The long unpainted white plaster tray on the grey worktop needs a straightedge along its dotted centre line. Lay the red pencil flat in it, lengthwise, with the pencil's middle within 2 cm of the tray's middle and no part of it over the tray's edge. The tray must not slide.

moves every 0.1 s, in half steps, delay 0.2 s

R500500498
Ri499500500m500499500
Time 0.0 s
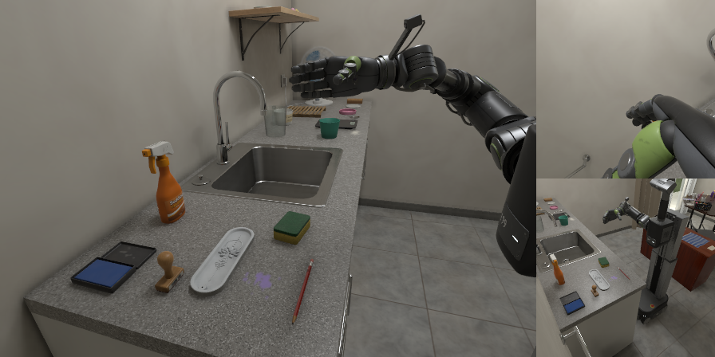C524 R520515398428512432431496572084t516498613i525600610m507602614r489602610l471598591e631539451

Ri497500500m499483499r499492502l500498501
Ri495500500m499459487r498467499l501481506
Ri494500499m499452466r499447480l502457498
Ri495500499m500467462r500454457l503450477
Ri498501500m501487469r501477456l503466463
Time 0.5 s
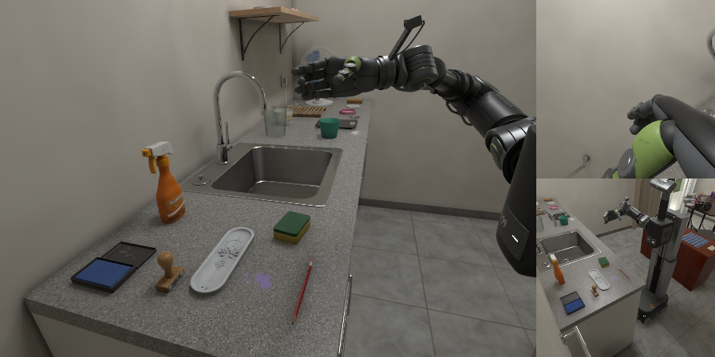C524 R520516398428512432431496572072t516498613i521600610m506573609r487581612l471587595e631540451

Ri498501500m501497488l501488469
Ri499500500m501498495r500501490
Rm500499497r500500496l500500495
R497512488507498496500t500506500i499494502
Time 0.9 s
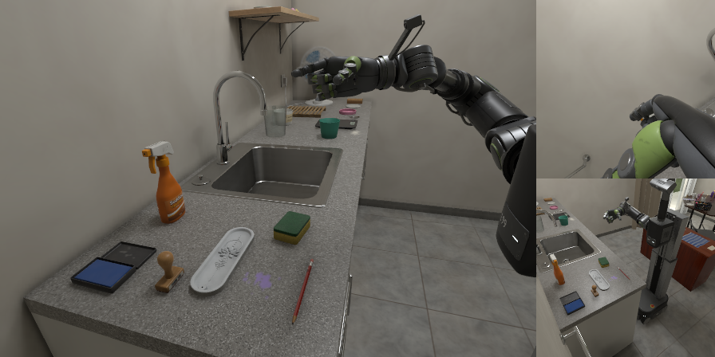C524 R520516398428512432431496572061t516498613i518601609m506551573r488546567l474544563e631540451

R494534475516494490500t500510498i499493500
R489560460528490481500t500512494i500489492e479486499
R484580448537486475500t502511489i502489489
R481592443540484470500t502512486i502491488
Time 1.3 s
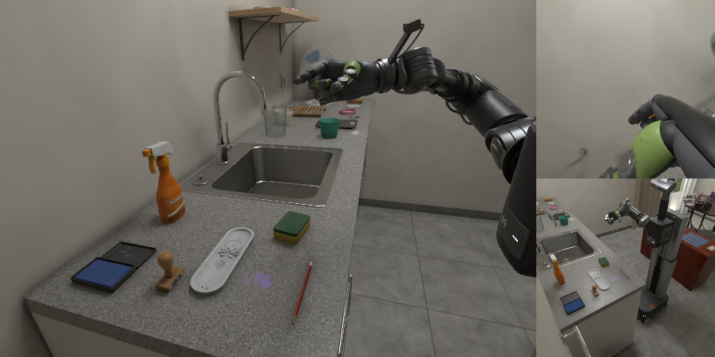C524 R520518396430517431430495571053t516503613i517595611m506550571r488546564l474544558e630539451

R481594443542484470500t502510489i502491493
R483598442542484470500t501510493i502490497
R483598442541484472500t500509497i501491499
R483598444541484472500t500511499i501495500
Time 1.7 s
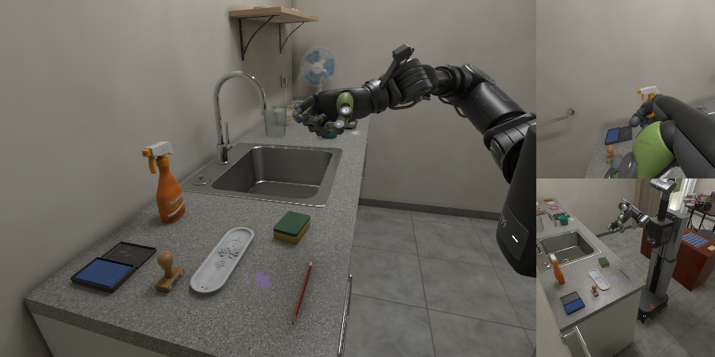C524 R516539385444551434421491560029t518519599i519579598m506550571r488546563l474544558e623532449

R483600446541486474500i501495500
R486602448539486481500t500501499i500497499
R488604449535486492500t501504497i501490497m500500498r500501498l500500498
R490606455534488496500t500498500i500499500m500501500r500501500l500501500
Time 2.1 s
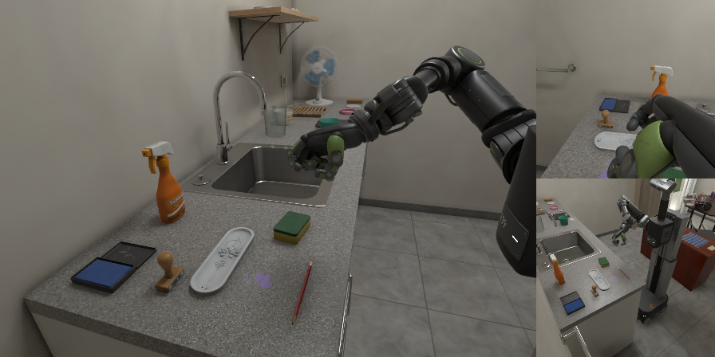C524 R513559374462576447413491549014t519530597i521571598m506550570r488546563l474544558e610521443

R491606459534490496500t500501501m500500501
R489608463534490488500t500503500i500498500m500500501l500500501
R490610467534490478500t500502501i500501501
R492602475532492470500i500501500
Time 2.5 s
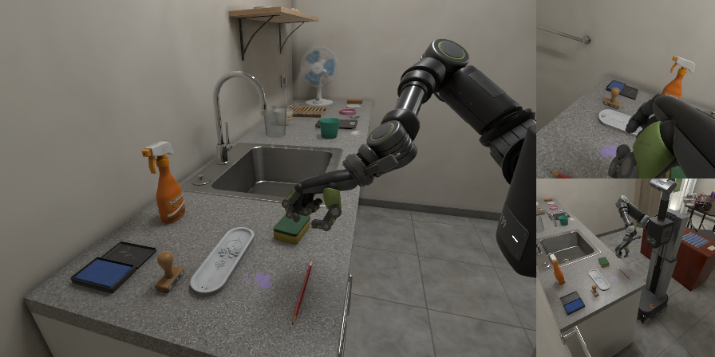C524 R511578367469587461409485540012t519530597i521568597m506550570r488547563l474544558e595517433

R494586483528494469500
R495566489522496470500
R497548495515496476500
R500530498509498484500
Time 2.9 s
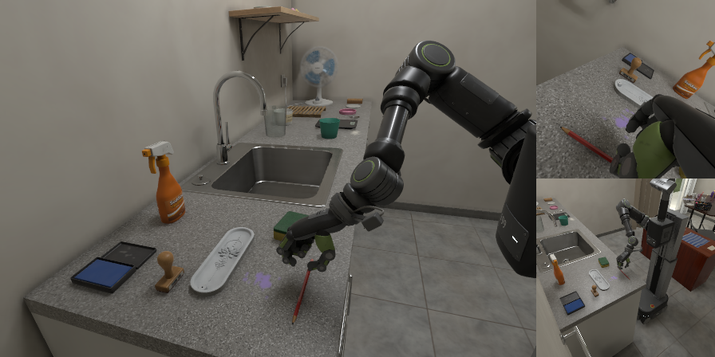C524 R510601363490598482405496531011t519532598i521569597m506550570r488547563l474544558e580517420

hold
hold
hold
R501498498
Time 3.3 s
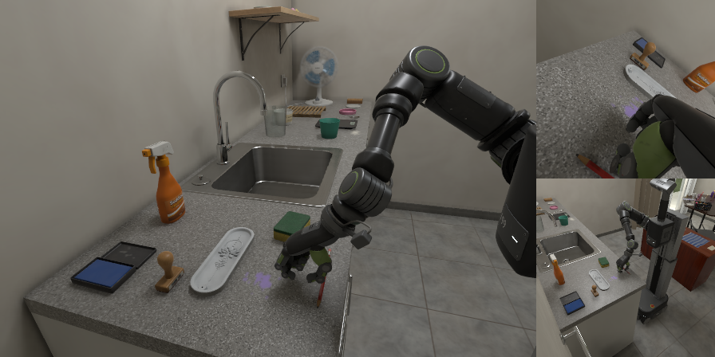C524 R510606363500599487405504530011t519532598i521569597m506550570r488547563l474544558e576520415

hold
R517498510502500500500
R545496533502498500500
R560494546
R559498544
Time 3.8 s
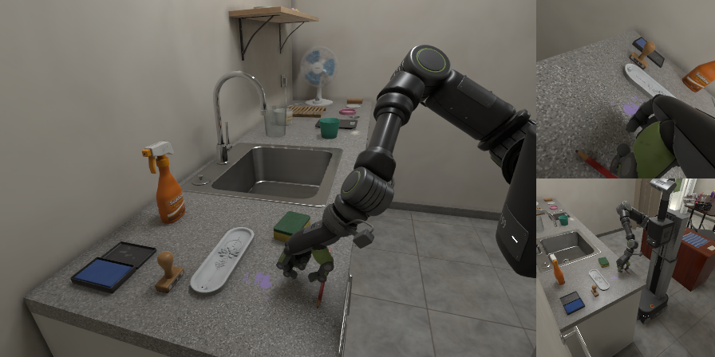C524 R512606364500599488405503530011t519532598i521569597m506550570r488547563l474544558e576519416

R541500527
R519502510
hold
hold
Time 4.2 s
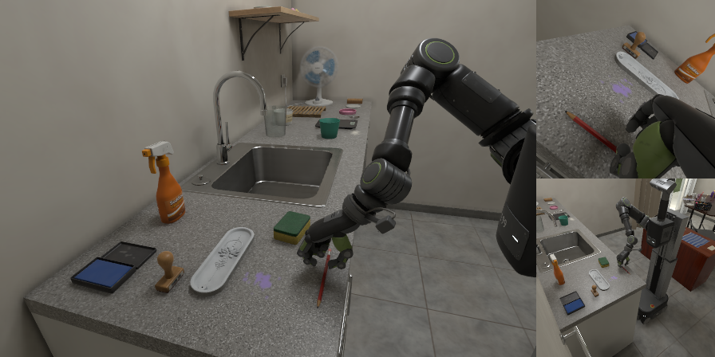C524 R521606371499599487404503529011t519532598i521569597m506550570r488547563l474544558e584516424

hold
R501498498500498500500
hold
R501508498
R502526500
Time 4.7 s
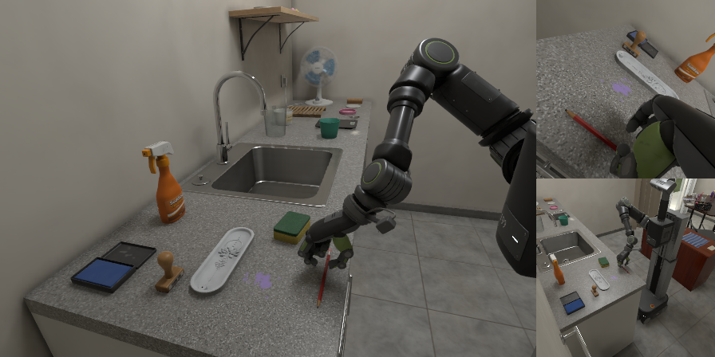C524 R522606371500599488404504529011t519532598i521569597m506550570r488547563l474544558e584516424

R502536500
R500534500
R500524498
R500516498
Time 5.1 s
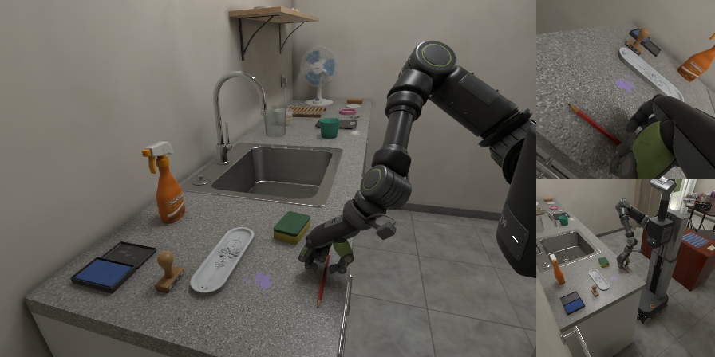C524 R522610371500599488404504529011t519532598i521569597m506550570r488547563l474544558e583518424

R501510498
hold
Rt500499501
hold
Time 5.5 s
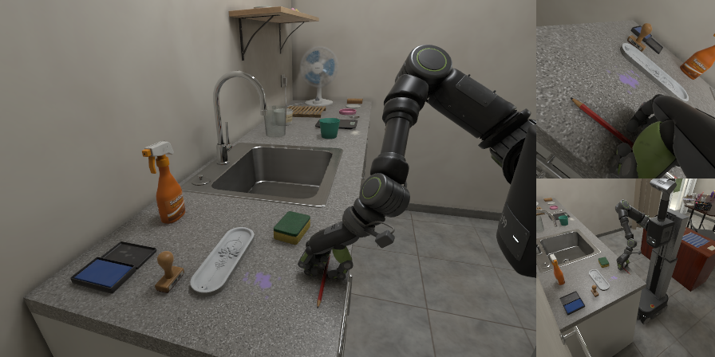C524 R522613371499599487404503529011t519532597i521569597m506550570r488547563l474544558e581520423

hold
Rt500502501i500497501
Rt499504501i500496500
Rt500504501
Ri501496500
Ri501496500
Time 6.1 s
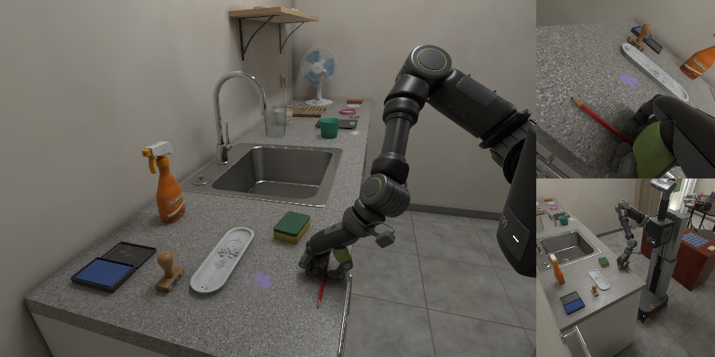C524 R522613371499599487404503529008t519534597i521566597m506550570r488547563l474544558e581520423

Ri501496500
Rt500502501i501495499
Ri500495499
Ri500495499
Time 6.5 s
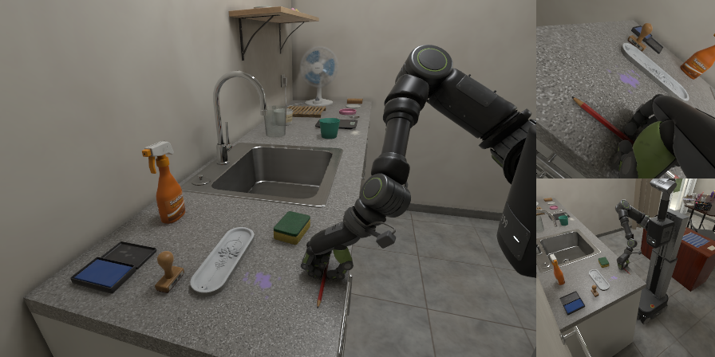C524 R522613371500599487404503529004t519536596i522563597m506550570r488547563l474544558e581520423

Rt499502501
Rt499503501
Rt499498501
Rt500501500i500497498l500500499
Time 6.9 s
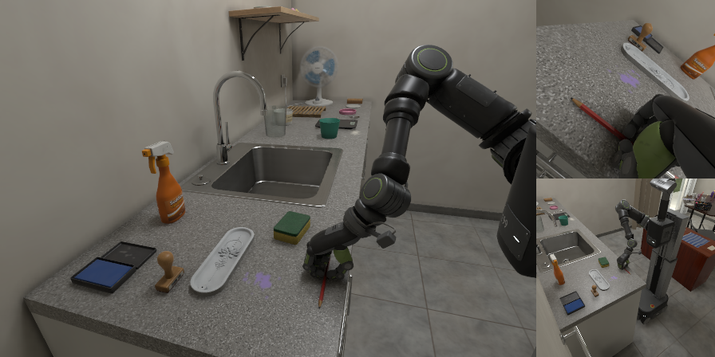C524 R522613371500599487404503528000t519537596i522557596m506550570r488547563l474544558e581520423

Rt501503499i501496497m500500498r500500498l501500498
Rt501503500i501497498m500500497
Ri501496498r500500498l501500498
Rt501504499m500500497r500500498l500500498
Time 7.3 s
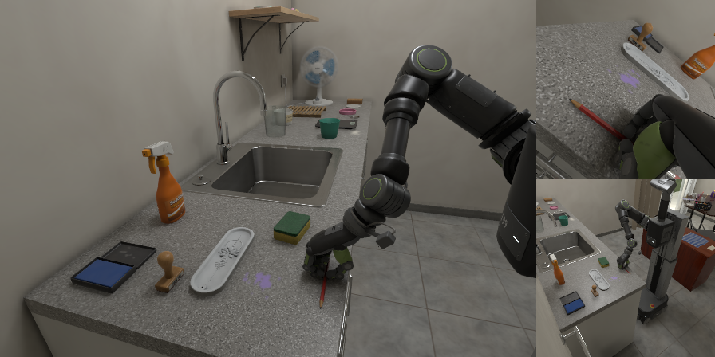C524 R522613371500599487404503529000t519537595i522557595m506550569r488547563l474544557e581520423

Rt500504499r500500498l500500498
Rm500500497r500500498l500500498
Ri500496497r500500498l500500498
R498500500
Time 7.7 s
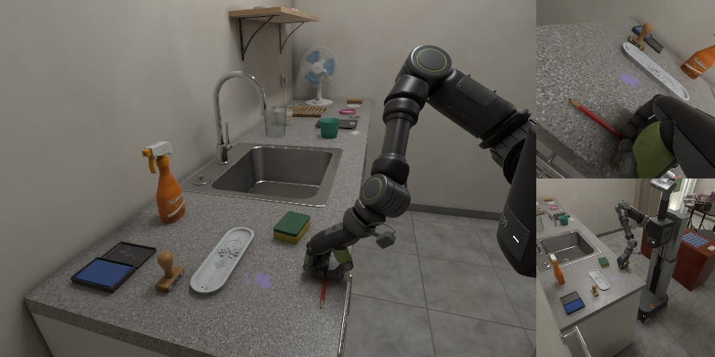C524 R522613371500599487404503529000t519537595i523556595m506550566r488547560l475544555e581520423

R498494500m500500498r500500498l500500498
R498486500
R500478498
R501474498m500500498r500500498l500501499
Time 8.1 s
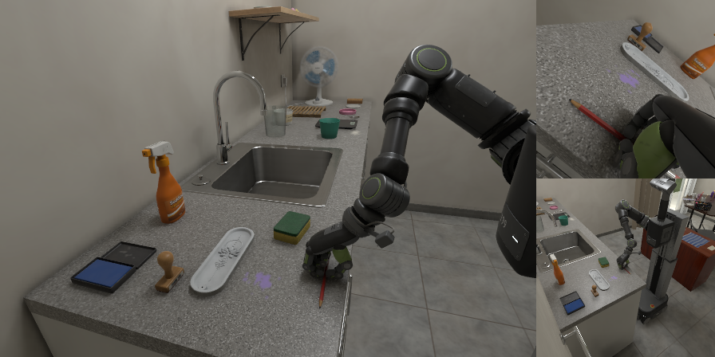C524 R522613372500599488404504529000t519537596i522556595m506550564r488547558l474544553e581519423

R501472498t500502500i500498498r500501498
R501478498m500500501r500501500l500501501
Rt500501500r500500501
Rm500500503r500500502l500500502
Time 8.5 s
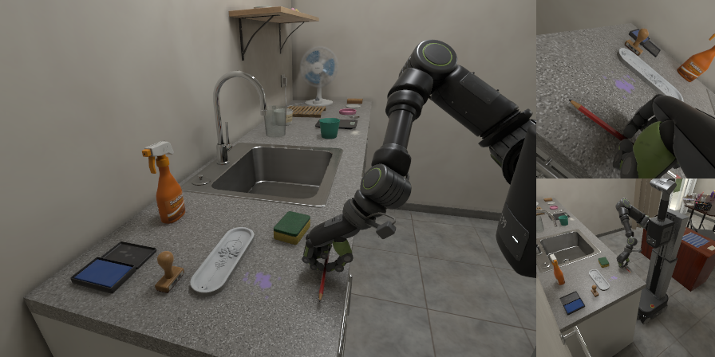C524 R522608371500599488404503529000t519537596i522557595m506550562r488547556l474545551e583517423

Ri500498499
hold
R500496500500500502500
R496478501502500510500
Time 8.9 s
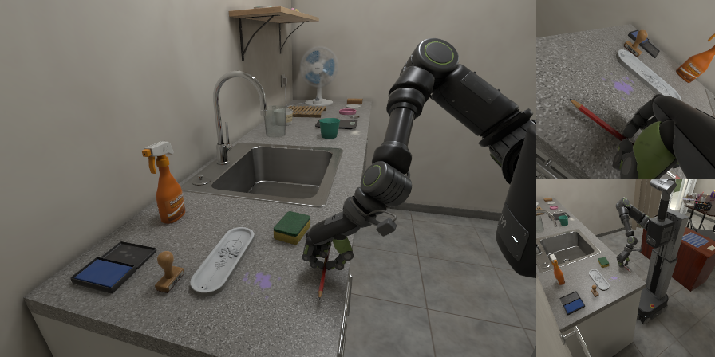C524 R522607371500599488404503529000t519537596i522557595m506550565r488547558l474545553e584517424

R486462503506502517500
R469452507508504527500
R452452513512506534500e501494494
R431464520513506538500
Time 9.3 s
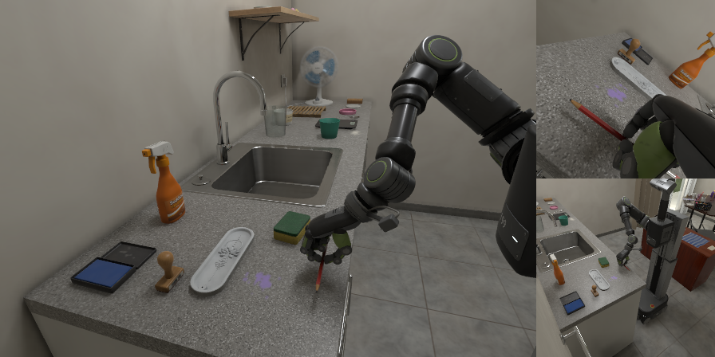C524 R520602372492599490405495529000t519537596i522557595m506550565r488547558l474545553e585515424

R416476526512506536500
R406488528511504528500t501503499
R402494529506502519500i501497499
R400500531503500503500t501504498i501496498m500500499r500500499l500500499
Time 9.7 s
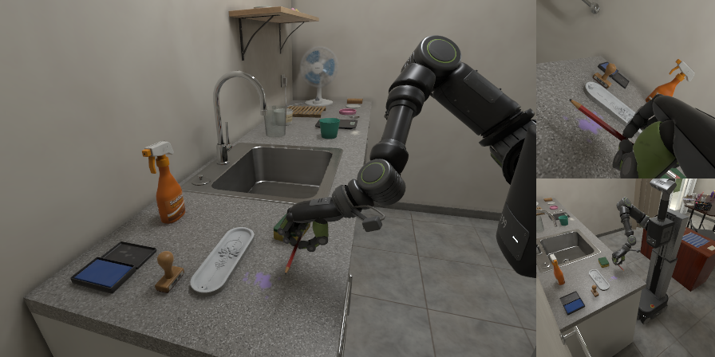C524 R505596377469595499410471531000t519537596i522557595m506550565r488547558l474545553e583515421

R399504534499500488500m500500498r500500498
R399508534494500475500t501504498l500500498e464530478
R400514529490498467500i501496497m500500498r500500498e458544477
R415522524490496465500t501505498i501495497l500501499e454562480
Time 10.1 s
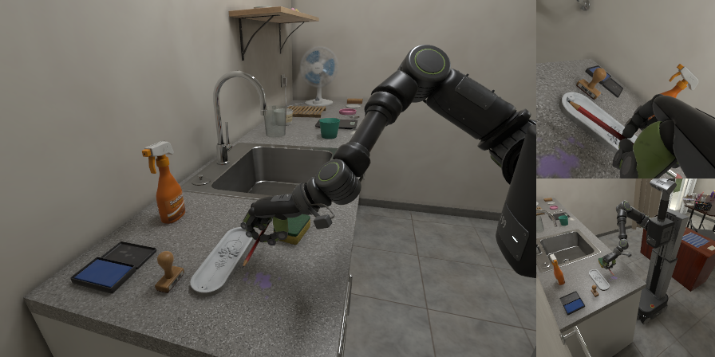C524 R486596383469595500410471532000t519538596i523556596m506550564r488547557l474545552e577519418

R434532517488496468500m500501498e454572480
R457540510490496476500
R477540505494498485500
R492536500498498492500
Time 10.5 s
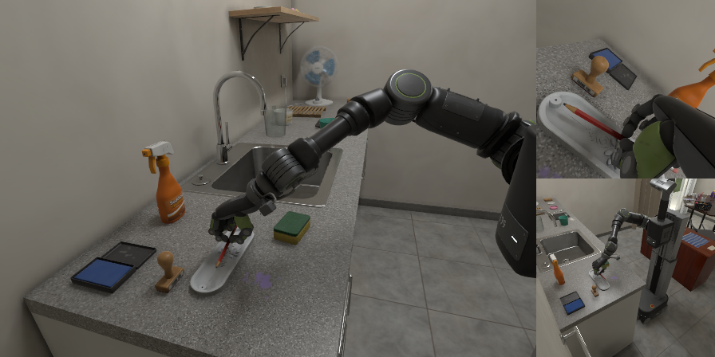C524 R471600388490599494405492531000t519539596i524556596m506550562r488547556l474546551e569530413

R498530500
R500522498
R502514500
R501506498
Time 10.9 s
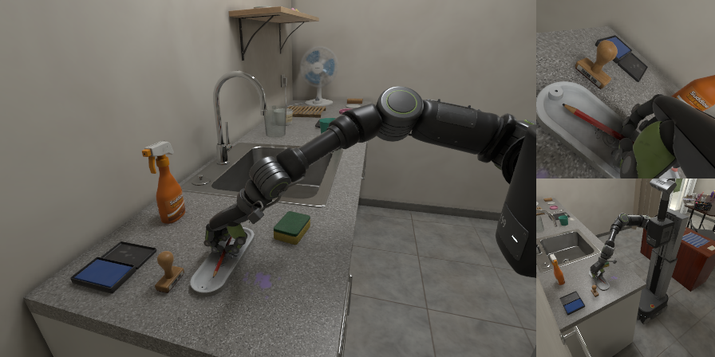C524 R468609389498600492405500530000t519539596i524556596m506551561r488547556l474546551e565538411

hold
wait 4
R501496498
hold
R503496497
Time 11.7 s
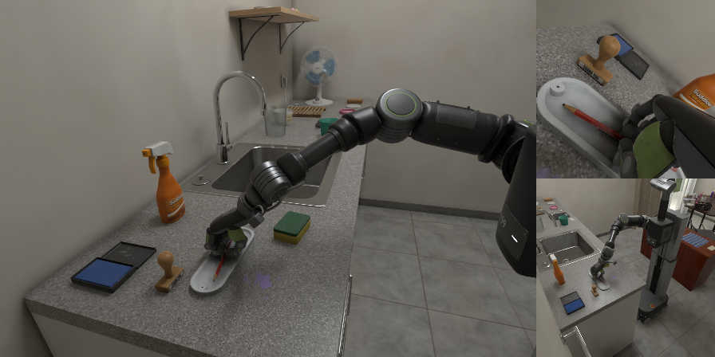C524 R468610389497600492405500530000t519539596i524556596m506551561r488547556l474546551e565539411

hold
hold
hold
R500490500
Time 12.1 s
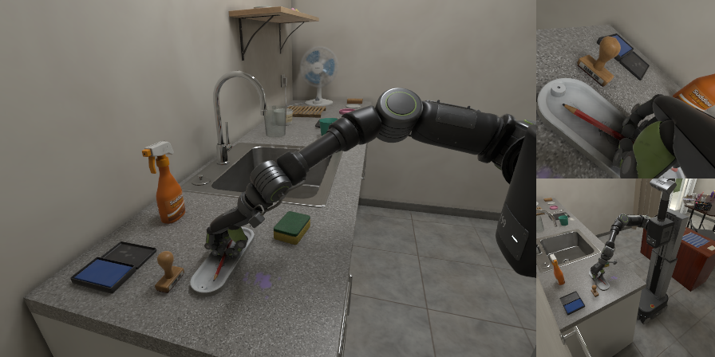C524 R469610388497600492405500530000t519539596i524556596m506551561r488547556l474546551e565539411

R502482500500502500500
R501482498500510502500
R503492497500518500500
R501498498500522500500
R502498500500522500500
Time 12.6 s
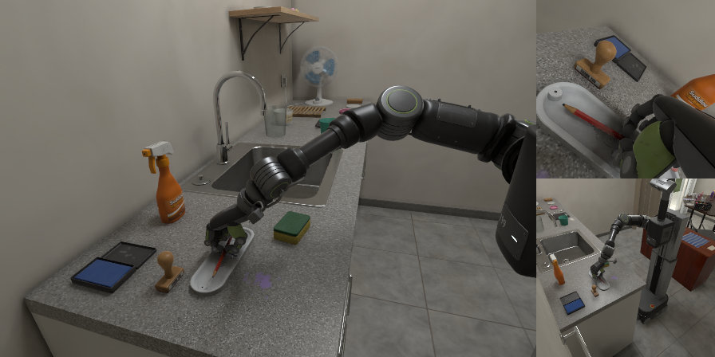C524 R468607389497600492405500533000t519539596i524556596m506551561r488547556l474546551e565538411

R501506498
R502512500500506500500
R502512500
hold
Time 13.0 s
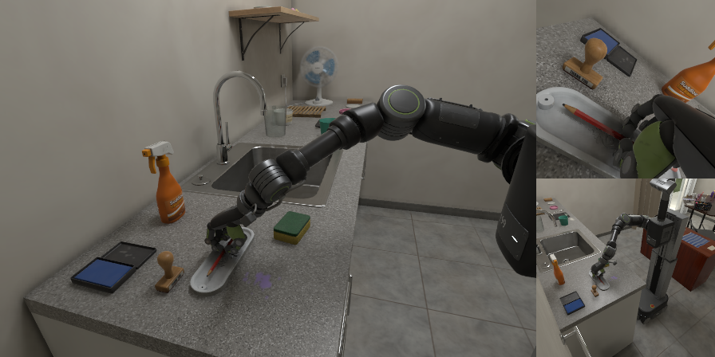C524 R469608389496600492411500545000t519539596i524556596m506551561r488547556l474546551e564537408

hold
R503498497
hold
hold
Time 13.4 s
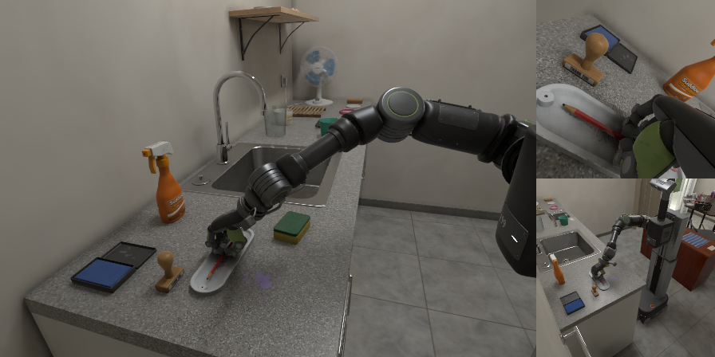C524 R469610389496600492411500545000t519539596i524556596m506551561r488547556l474546551e564538408

Rt501502499i499497498
R501496498t501500500i500499500
R501494498t500499500i500501500
R501490498t500498500i501502500
